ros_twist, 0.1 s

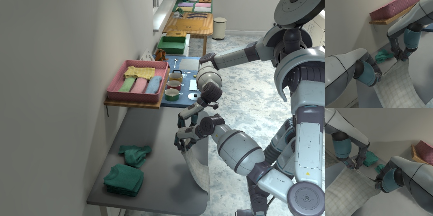R 511 119 960, 2 15 -99, 97 23 6, 0, tips 23 51 154, 31 66 156, 7 62 154. L 507 239 959, 2 -15 -99, -97 22 -5, 0, tips 17 -53 151, 27 -68 155, 5 -67 154. Base. Camera 456 1285 1892, 13 -82 -56, -99 -15 -1

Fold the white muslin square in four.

right_twist: {linear: {x: 0.045, y: 0.001, z: -0.054}, angular: {x: 0.03, y: -0.20, z: 0.06}}
right_gripper: {position: 0.000}
right_thumb: {thumb_x: 0.000, thumb_y: 0.000, thumb_z: 0.000}
right_index: {index_x: 0.000, index_y: 0.000, index_z: 0.000}
right_middle: {middle_x: 0.000, middle_y: 0.000, middle_z: 0.000}
left_twist: {linear: {x: 0.040, y: -0.001, z: -0.056}, angular: {x: 0.00, y: -0.23, z: -0.01}}
left_gripper: {position: 0.000}
left_thumb: {thumb_x: 0.000, thumb_y: 0.000, thumb_z: 0.000}
left_index: {index_x: 0.000, index_y: 0.000, index_z: 0.000}
left_middle: {middle_x: 0.000, middle_y: 0.000, middle_z: 0.000}
cmd_vel: {linear: {x: 0.000, y: 0.000}, angular: {z: 0.00}}
